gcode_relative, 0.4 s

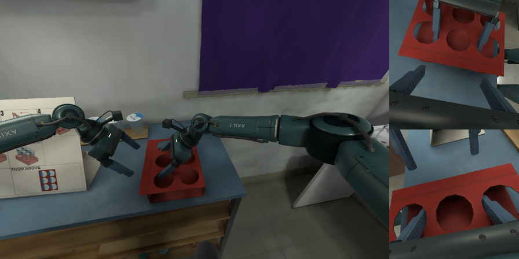R 467 144 803, -14 68 -72, 98 21 0, 101. L 445 234 841, 12 -56 -82, -98 -20 0, 110. Base. Camera 115 5 1208, 81 5 -59, 7 -100 0

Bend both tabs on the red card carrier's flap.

T1 G91 G1 X-0.4 Y1.1 Z-0.4 A0.0 B0.0 C0.0 S91.0
T2 G91 G1 X0.5 Y-0.9 Z-1.8
